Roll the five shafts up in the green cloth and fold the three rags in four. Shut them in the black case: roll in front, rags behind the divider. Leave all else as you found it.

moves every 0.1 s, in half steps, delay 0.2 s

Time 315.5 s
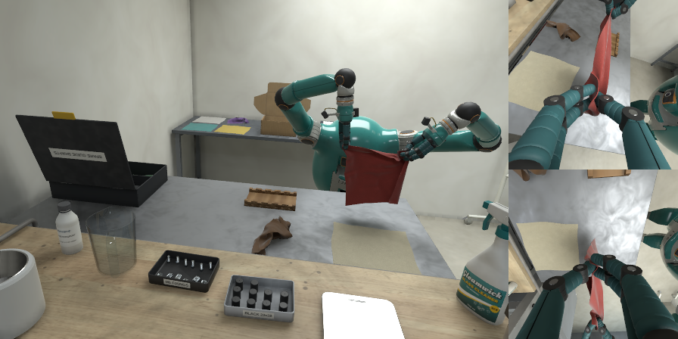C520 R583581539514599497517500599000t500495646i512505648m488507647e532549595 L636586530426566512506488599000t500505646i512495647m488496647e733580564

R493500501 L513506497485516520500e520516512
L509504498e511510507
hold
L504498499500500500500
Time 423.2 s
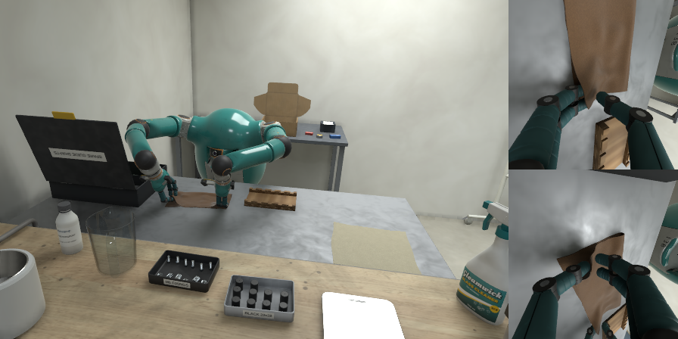C520 R417645554523583550514446583019t500481645i512517647m488517647e377587593 L471646548499584555514446583019t500519645i512483647m488483647e527593567

Rt500499500 Li500499500
hold
R502500499
R500500497
L499500498
R499500498
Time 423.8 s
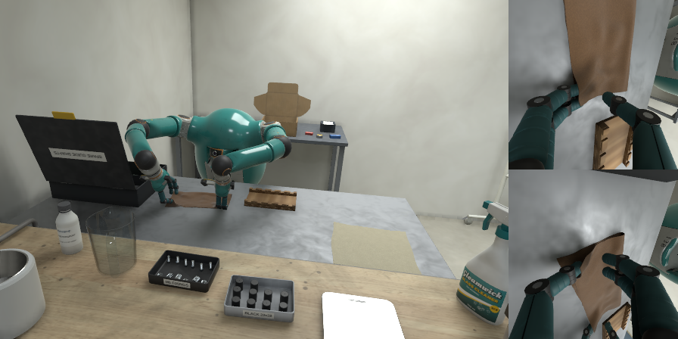C520 R417645553523583550514446583026t500478645i512521646m488521647e377588593 L471646548499584555514446583026t500522645i512479646m488479647e527593567

R499500496 L499500496
hold
R499500496 L499498496
R499500496 L499498496
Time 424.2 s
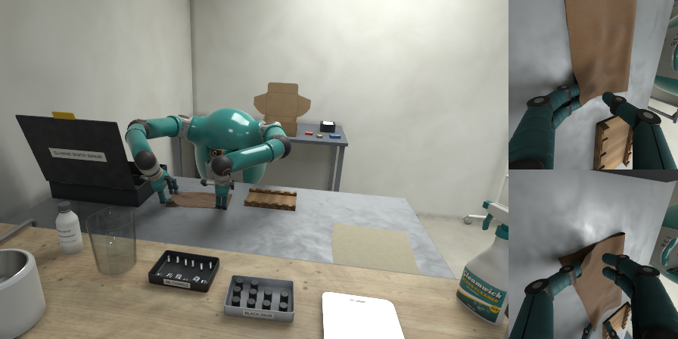C520 R417645553523583550514446583026t500478645i512521646m488521647e378588593 L471646547499584555514446583026t500522645i512479646m488479647e526593567

R498498491 L498498491
R496498485 L499498486
R495498481498500501500 L500498480498500501500
R496498478 L500496477
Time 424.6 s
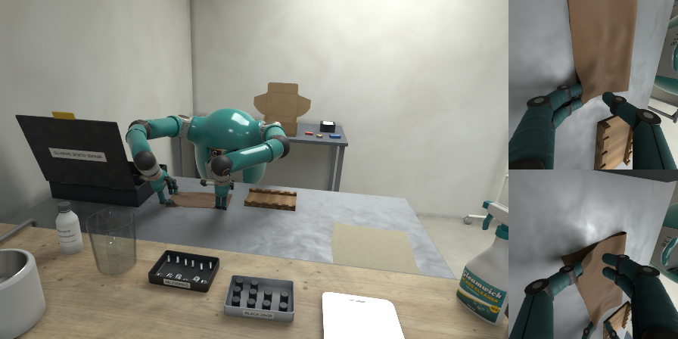C520 R417645551523583550514446583026t500478645i512521646m488521647e380588592 L471645546499584555514446583026t500522645i512479646m488479647e524593567

R496494478496500501500 L498494478496500501500
R498492481496500501500 L500494480494500499500
R498490484493500501500 L500490484493500501500
R499488488491500502500 L502486486493500501500
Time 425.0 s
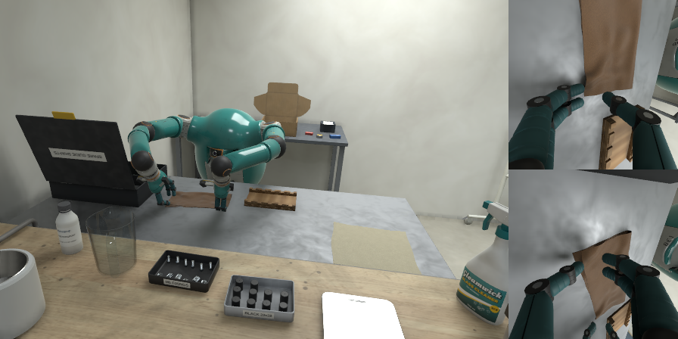C520 R416644547523584549515448584026t500478645i512521646m488521647e384589590 L471644541499585553515448584026t500522645i512479646m488479647e520593567

R498480491491500502500 L503480488491500502500
R501476492488500501500 L503476490490500503500
R501472494487500503500 L504470492487500503500
R502468499487500503500 L505468496486500501500
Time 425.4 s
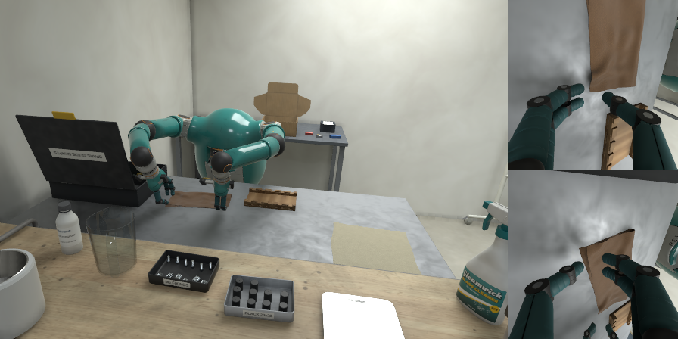C520 R416640544522587543515453587026t500478645i512521646m488521647e383586591 L471641538498588548515453587026t500522645i512479646m488479647e521590567

R507462505484500502500 L510462503484500502500
R511456514480500503500e464446528 L515456506481500505500
R516448523477500503500 L520450512478500504500
R519446528475500504500 L522446516475500504500e560454519
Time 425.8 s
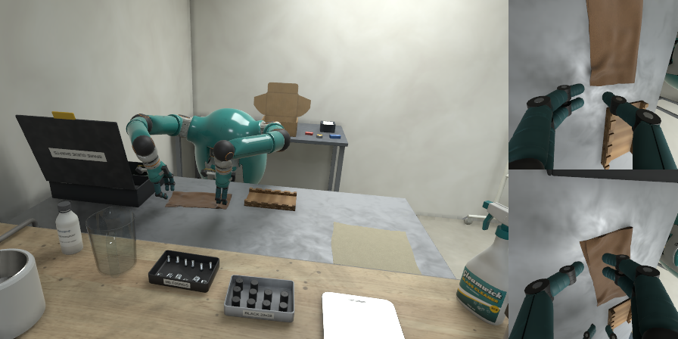C520 R416633544520592533516464592026t500478645i512521646m488521647e377577595 L473634537496593538516463592026t500522645i512479646m488479647e530583568

R518452526478500504500 L521452514478500504500e554458521
R514462522484500502500 L517462512482500504500
R506480511490500500500 L509480505
R502494503497500500500 L503494500
